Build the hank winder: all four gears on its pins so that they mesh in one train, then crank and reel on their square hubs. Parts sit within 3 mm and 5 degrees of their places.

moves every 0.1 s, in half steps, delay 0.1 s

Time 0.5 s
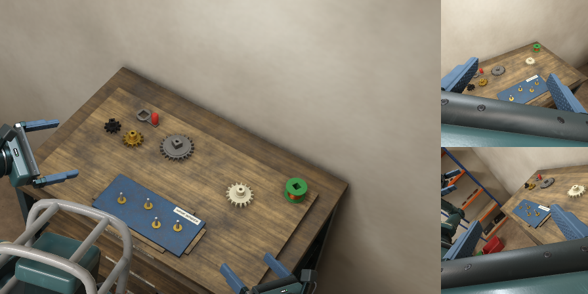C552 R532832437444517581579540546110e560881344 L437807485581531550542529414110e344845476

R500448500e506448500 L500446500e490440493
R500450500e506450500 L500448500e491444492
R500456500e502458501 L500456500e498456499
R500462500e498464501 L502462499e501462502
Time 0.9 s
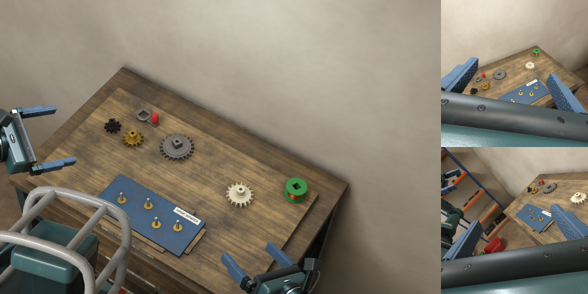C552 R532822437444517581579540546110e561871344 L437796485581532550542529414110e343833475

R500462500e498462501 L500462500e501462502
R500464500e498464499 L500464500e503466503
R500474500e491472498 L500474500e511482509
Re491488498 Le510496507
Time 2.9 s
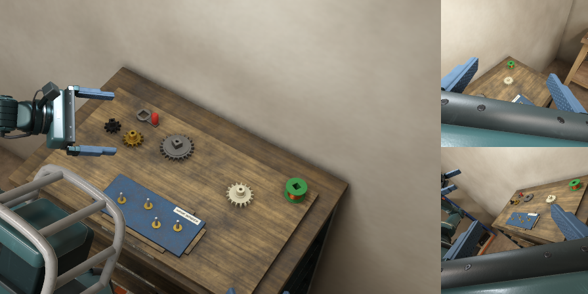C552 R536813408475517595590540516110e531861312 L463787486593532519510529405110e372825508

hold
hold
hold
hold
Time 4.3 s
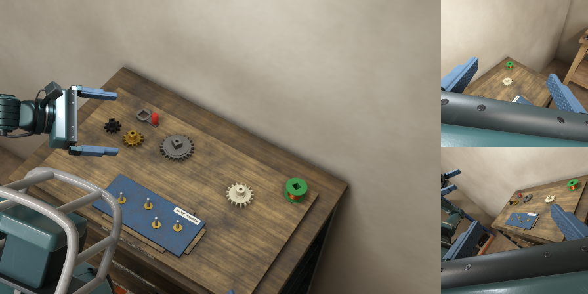C552 R536813407476517596590540516110e529861310 L464787486593532518509529405110e374825510

hold
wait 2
L498510510498500501460
L497522523496498502460
L495540539495498504460
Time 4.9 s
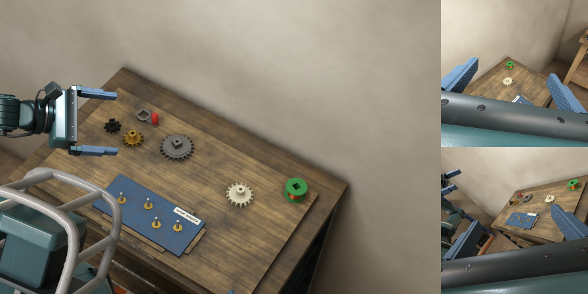C552 R536813407476517596590540516110e529861310 L464788486593532518509528405109e375827510

L491554551496498506460
L488566564494496507460
L485574573492494508460
L484578576490494508463
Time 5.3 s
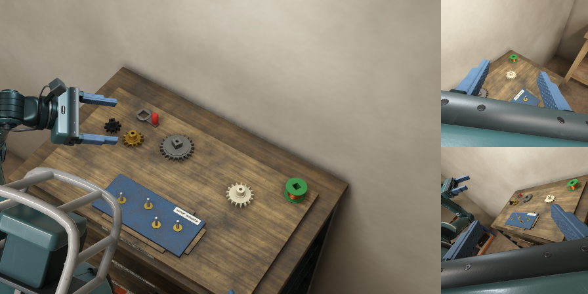C552 R536813407476517596590540516110e529861310 L462799497592535518510525404072e383846508

L486578575490494508500
L486578575490494508500
L486576575492494508500
L485576573492494508500
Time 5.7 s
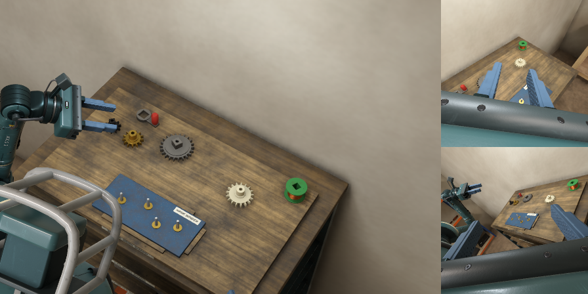C552 R536813407476517596590540516110e529861310 L459816514589542519512518402036e385864498

L485578573490494508500
L486578575490496508500
L486576575492496508500
L485576573492494508500
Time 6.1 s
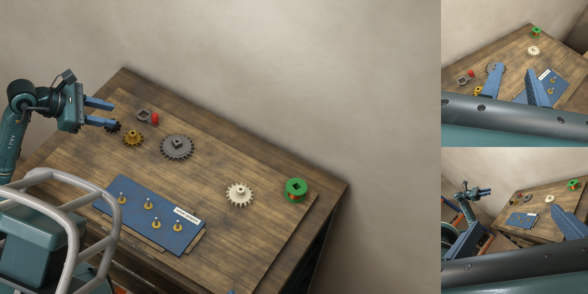C552 R536813407476517596590540516110e529861310 L455833530586548519514512402035e384871490

L485576573490494508500e501508493
L485574573490494508500
L485574573492494508500
L486572571494496507500
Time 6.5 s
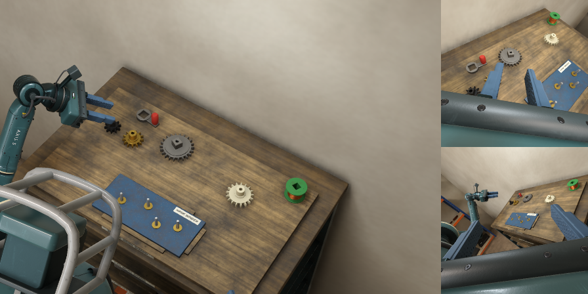C552 R536813407476517596590540516110e529861310 L452850547582554518517506402035e383872488

L487572568493496505500
L488570564493496505500
L489566557495496504500e514494512
L490560550497496503500e517496510
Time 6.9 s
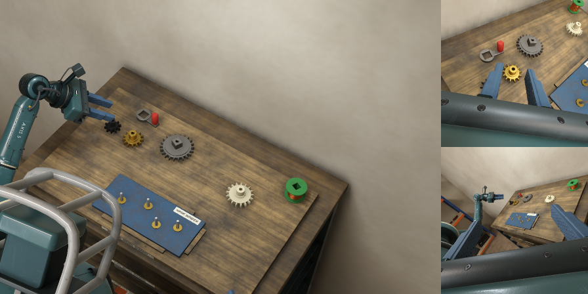C552 R536813407476517596590540516110e529861310 L449866561579559517520502402035e384871491

L491556541497498503500e513496510
L493544529499498503500
L495528519
L498512510
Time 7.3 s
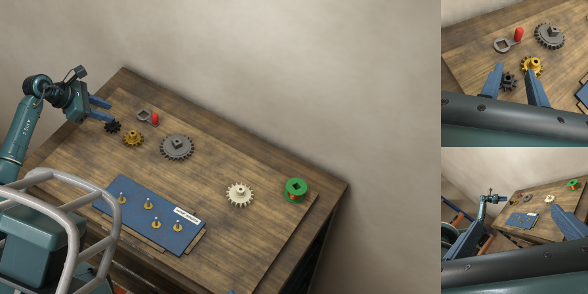C552 R536813407476517596590540516110e529861310 L448878571578561517521500402035e387870493

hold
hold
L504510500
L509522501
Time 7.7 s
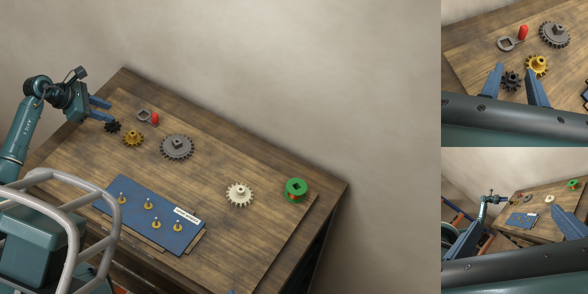C552 R536813407476517596590540516110e529861310 L447880572578561517521500402035e387869493

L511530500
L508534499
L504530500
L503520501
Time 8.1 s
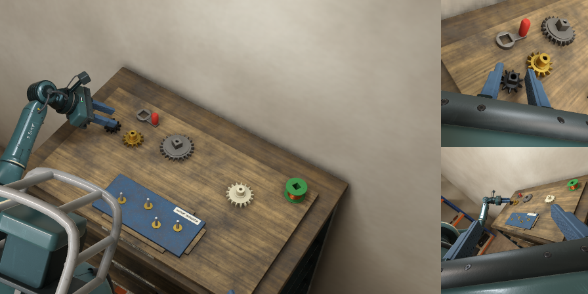C552 R536813407476517596590540516110e529861310 L449886572578561517521500402035e388871492

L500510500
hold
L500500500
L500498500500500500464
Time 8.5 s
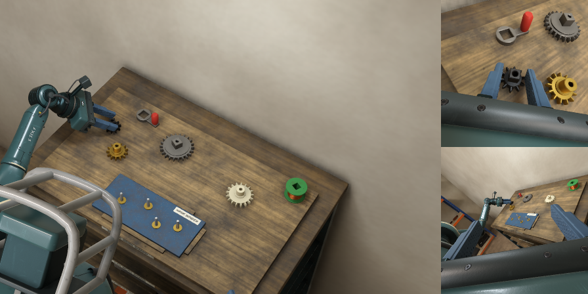C552 R536813407476517596590540516110e529861310 L449889572578561517521500402035e388872491

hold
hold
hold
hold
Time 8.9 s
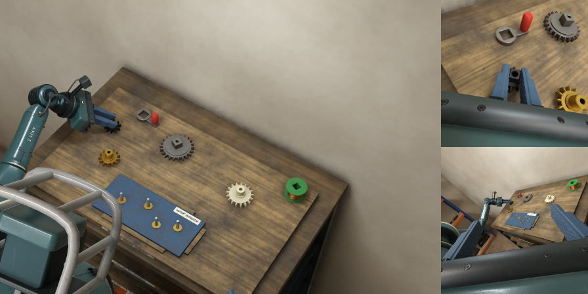C552 R536813407476517596590540516110e529861310 L449888572578561517521500402016e388872491

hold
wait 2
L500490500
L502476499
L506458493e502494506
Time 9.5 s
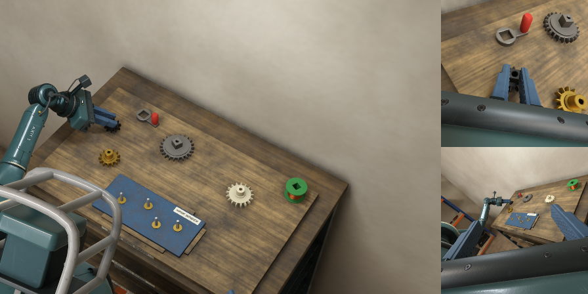C552 R536813407476517596590540516110e529861310 L449887572578561517522500402016e388871492

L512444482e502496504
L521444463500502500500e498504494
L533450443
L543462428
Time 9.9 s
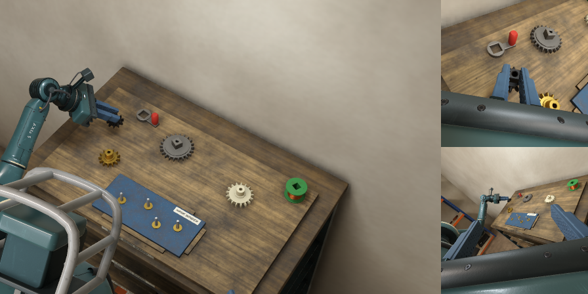C552 R536813407476517596590540516110e529861310 L453876566577561517521500402016e388871492

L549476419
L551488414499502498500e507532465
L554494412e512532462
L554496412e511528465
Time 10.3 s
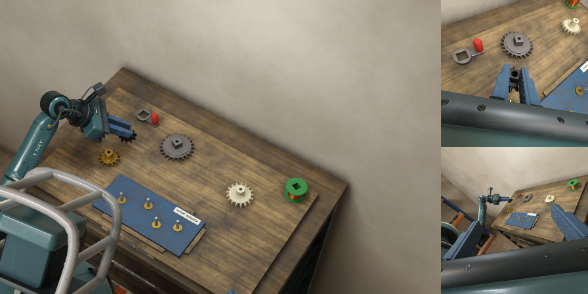C552 R536813407476517596590540516110e529861310 L464871548578561516521500402016e388877485

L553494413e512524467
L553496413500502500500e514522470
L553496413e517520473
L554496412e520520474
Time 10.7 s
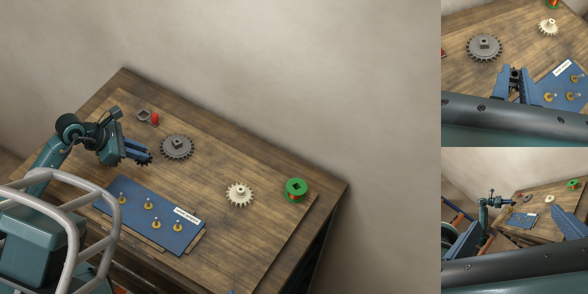C552 R536813407476517596590540516110e529861310 L475870529578561516520500402016e390882478

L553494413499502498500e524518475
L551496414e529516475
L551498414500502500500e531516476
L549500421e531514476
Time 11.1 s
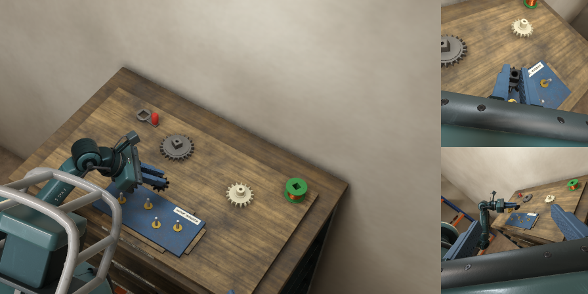C552 R536813407476517596590540516110e529861310 L487869509578560516519500402016e396886472

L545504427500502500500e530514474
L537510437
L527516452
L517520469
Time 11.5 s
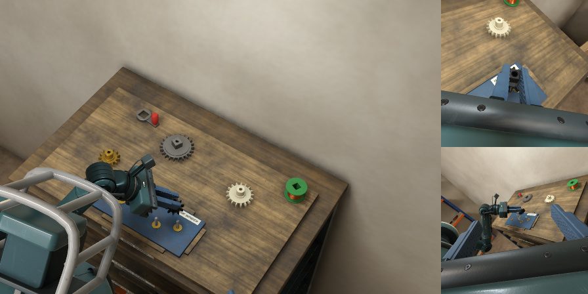C552 R536813407476517596590540516110e529861310 L496871494578560515519500402016e402889467

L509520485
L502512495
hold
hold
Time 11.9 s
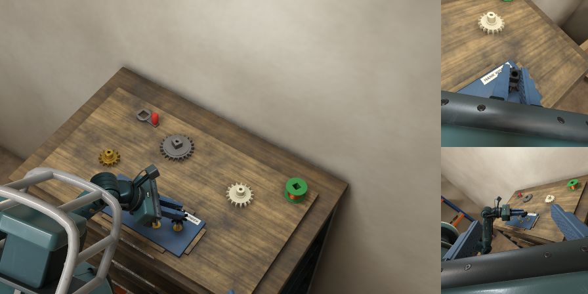C552 R536813407476517596590540516110e529861310 L498874491578560515518500402016e402891463

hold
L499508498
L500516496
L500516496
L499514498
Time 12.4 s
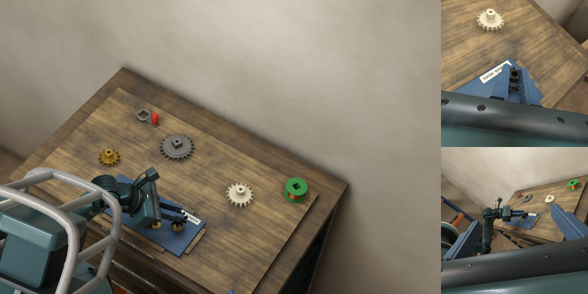C552 R536813407476517596590540516110e529861310 L498876491578560515519500402016e400891462

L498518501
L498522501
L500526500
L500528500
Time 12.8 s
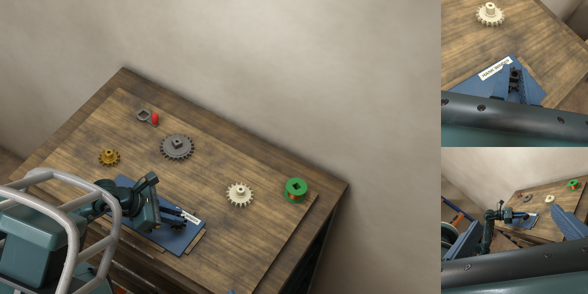C552 R536813407476517596590540516110e529861310 L497881491579560515519500402016e398891460

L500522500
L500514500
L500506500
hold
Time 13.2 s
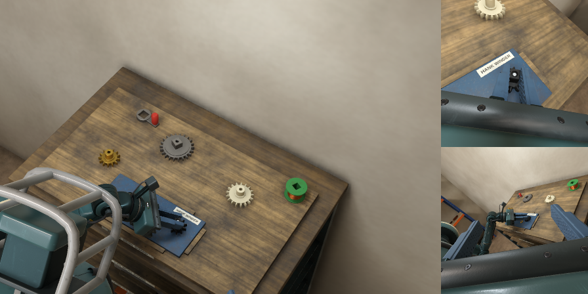C552 R536813407476517596590540516110e529861310 L497885491579560515518500402016e395891457

hold
L500504500500500500514
hold
hold
hold
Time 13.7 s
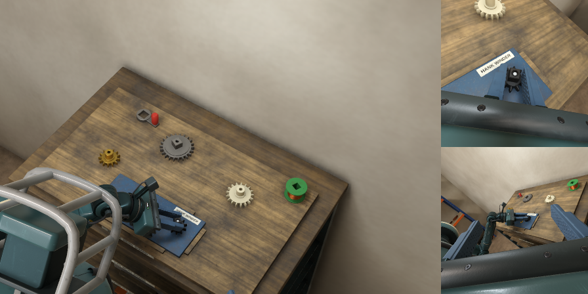C552 R536813407476517596590540516110e529861310 L497885491579560515519500402029e395891457

L500492500
L500480500
L510468509
L528462521500502500500e551496535
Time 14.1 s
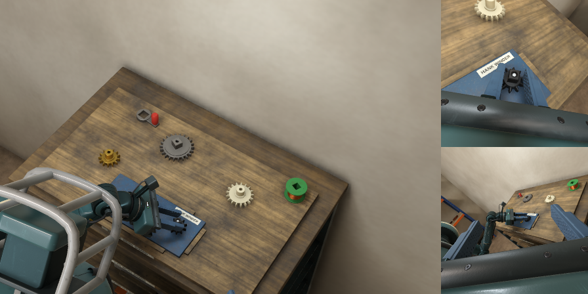C552 R536813407476517596590540516110e529861310 L497883491579560515518500402030e396891458

L550466536500504500500e569492545
L566478548500504500500e574484552
L575490555500504500512e573478550
L577496559500506500500e571474544
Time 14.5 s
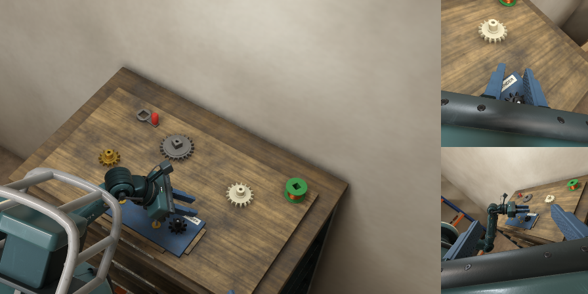C552 R536813407476517596590540516110e529861310 L507876498579560513516500401030e409889467

L576500557500506500500e566472538
L574506553500504500500e561472533
L567510550500502500500e553472528
L558514545500502500500e546474522
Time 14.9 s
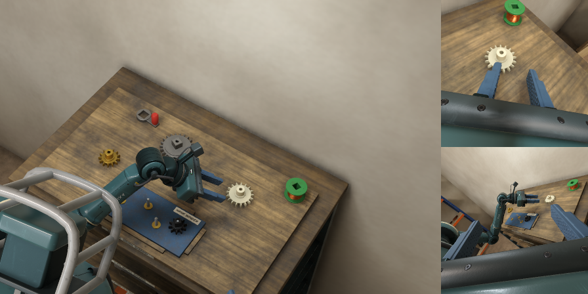C552 R536813407476517596590540516110e529861310 L524877510579561510512500401042e424883476

L544518533500502500500e534480514
L528518521e520490507
L515514511e509496501
hold
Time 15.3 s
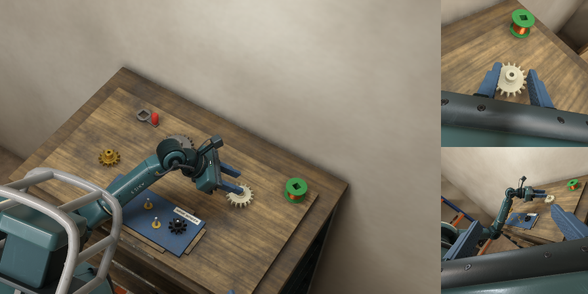C552 R536813407476517596590540516110e529861310 L534880518579561508511500401042e432879480

L501500502
hold
hold
L503508501
L506518500
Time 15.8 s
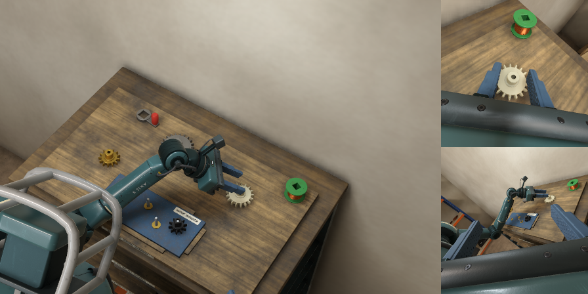C552 R536813407476517596590540516110e529861310 L535881519579561509511500401042e432878480

L507526497500502500500
L507528497
L506524498
L502518499
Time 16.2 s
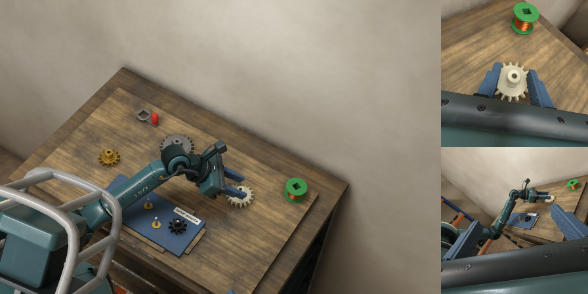C552 R536813407476517596590540516110e529861310 L537886518579561508510500401042e432879479

hold
hold
L500500500500500500460
L500500500500500500460
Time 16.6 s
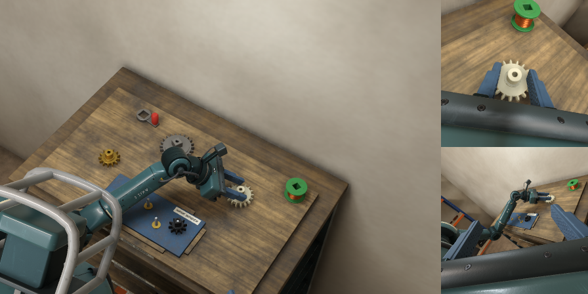C552 R536813407476517596590540516110e529861310 L537888518579561508510500401042e432880478

L500500500500500500460
hold
hold
hold
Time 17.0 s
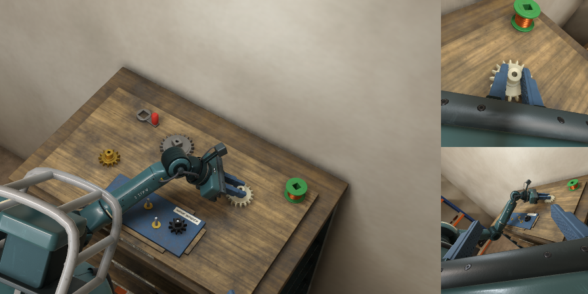C552 R536813407476517596590540516110e529861310 L537888518579561508510500400021e432880478

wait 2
L500490500
L497476499
L491460495
L481452491e497500503
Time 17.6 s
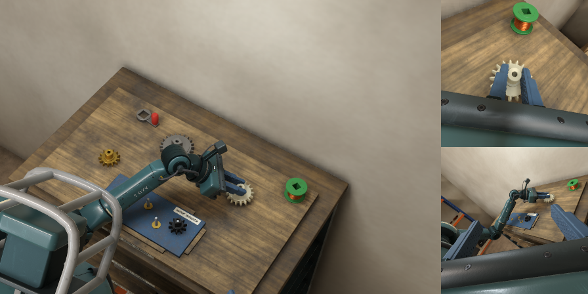C552 R536813407476517596590540516110e529861310 L536884518579561508510500401020e432879479

L462448481500502500500
L443454472500504500500
L427466465500504500500
L418478459500504500500e440522486
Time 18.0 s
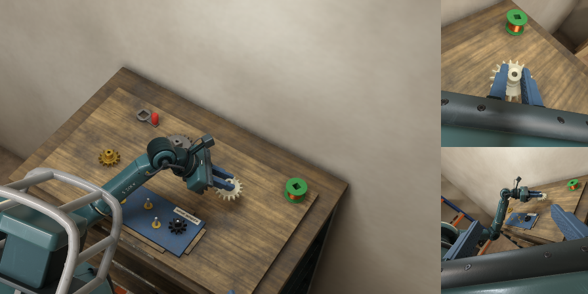C552 R536813407476517596590540516110e529861310 L526874513579560507509500400020e428880480

L414488456500506500500e433524480
L412494456500506500500e429522480
L412496456498506501500e424518478
L412496456e425514475
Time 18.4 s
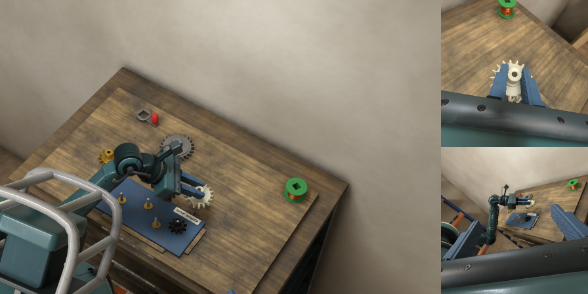C552 R536813407476517596590540516110e529861310 L507871504580560504505501400020e414885476

L418500459500504500500e425510471
L425504462500506500500e430508468
L437508468
L451514475
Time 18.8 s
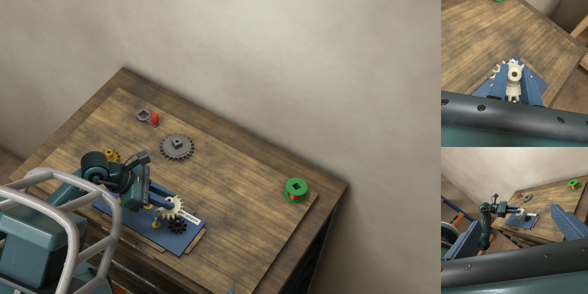C552 R536813407476517596590540516110e529861310 L490871495580560502502500400020e397887470

L468516485500502500500
L484516492
L492512497
hold
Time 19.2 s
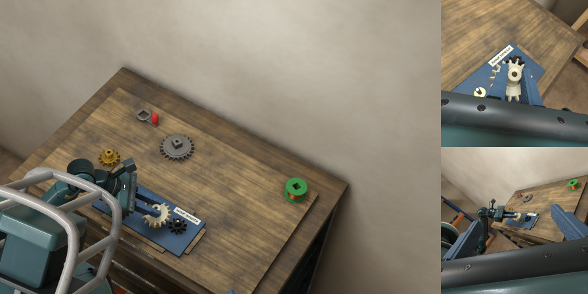C552 R536813407476517596590540516110e529861310 L484874492580560501501500400020e389888464

hold
hold
L503506501
L503512501499500503500
L502514499
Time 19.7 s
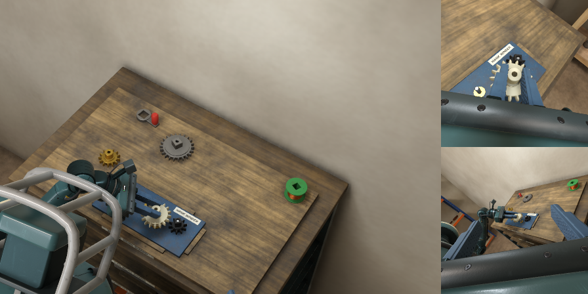C552 R536813407476517596590540516110e529861310 L484875492580560501501500400020e388888463

L500514500
L499518498
L498522501
L500526500
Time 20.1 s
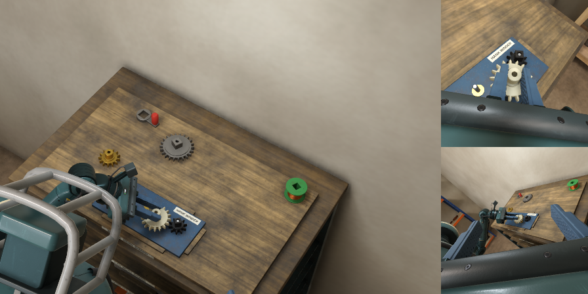C552 R536813407476517596590540516110e529861310 L484879492579561501501500400020e387888462

L500526500
L500522500
L500516500
L500508500
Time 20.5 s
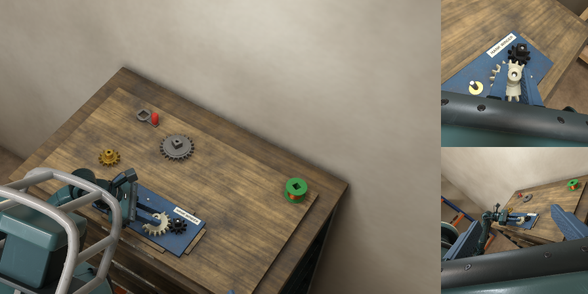C552 R536813407476517596590540516110e529861310 L484884492579561500501500400020e385888459

hold
hold
L500502500500500500515
hold
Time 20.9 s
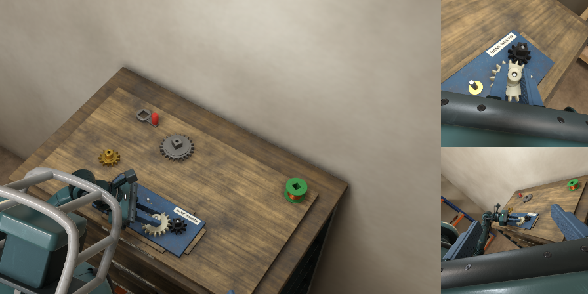C552 R536813407476517596590540516110e529861310 L484884492579561501501500400021e385888458

L500502500
hold
L500492500
L500478500
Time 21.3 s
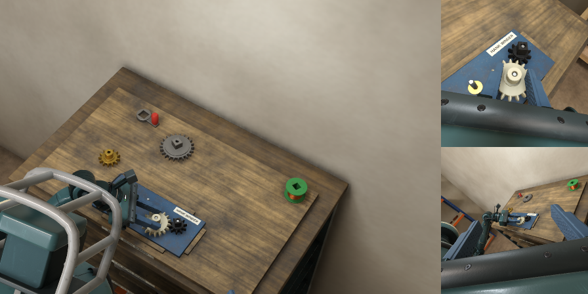C552 R536813407476517596590540516110e529861310 L484885492579561500501500400035e384888458

L494464511500496500500e513500516
L480454530500488500500
L464460550498480501500
L449478571499472503500
